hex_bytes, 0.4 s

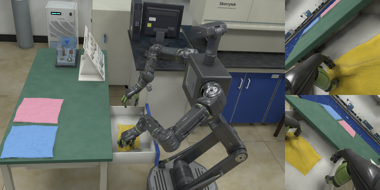R 23 1102 1558, 1 100 0, -96 1 -28, 50, tips 15 14 125, 24 80 125, 6 80 125, -10 40 66, -21 39 59. L 17 1218 1306, -2 100 1, 99 1 15, 42, tips 15 -18 124, 24 -75 126, 6 -76 126, -10 -40 66, -22 -39 59. Base. Camera 1918, 5 55 84, 100 -9 0

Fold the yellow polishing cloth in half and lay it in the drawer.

8008008008008008007AD8008008008008008008008008008008008008008008007EB7F580280080080095E8007E97FC8018307FC8008237FD800800800800800800800800800
